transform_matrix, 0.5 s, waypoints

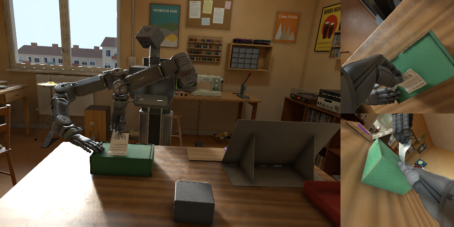R 541 -182 34, 15 39 -91, 33 85 41, 25, tips 47 87 62, 23 121 81, 4 129 85, -15 122 81, -34 104 71. L 503 -60 144, 74 12 -67, 65 17 74, 0, tips 13 -34 104, 18 -42 105, 3 -45 105, -11 -39 102, -23 -40 91. Base. Camera 1441 236 494, -96 -8 -25, -10 99 6
right matrix: -0.931 0.331 0.153 0.541 0.365 0.848 0.385 -0.182 -0.002 0.415 -0.910 0.034; gripper: 0.025; thumb: 0.047 0.087 0.062; index: 0.023 0.121 0.081; middle: 0.004 0.129 0.085; ring: -0.015 0.122 0.081; little: -0.034 0.104 0.071
left matrix: -0.203 0.645 0.737 0.503 0.978 0.173 0.117 -0.060 -0.052 0.744 -0.666 0.144; gripper: 0.000; thumb: 0.013 -0.034 0.104; index: 0.018 -0.042 0.105; middle: 0.003 -0.045 0.105; ring: -0.011 -0.039 0.102; little: -0.023 -0.040 0.091
base: 0.000 0.000 0.000

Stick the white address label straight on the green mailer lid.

right matrix: -0.931 0.333 0.150 0.540 0.366 0.850 0.379 -0.182 -0.001 0.407 -0.913 0.034; thumb: 0.047 0.088 0.063; index: 0.023 0.120 0.081; middle: 0.004 0.127 0.087; ring: -0.015 0.121 0.082; little: -0.033 0.104 0.070
left matrix: -0.200 0.589 0.783 0.494 0.979 0.159 0.130 -0.061 -0.048 0.792 -0.609 0.125; thumb: 0.015 -0.044 0.101; index: 0.017 -0.038 0.103; middle: 0.003 -0.043 0.104; little: -0.023 -0.041 0.092
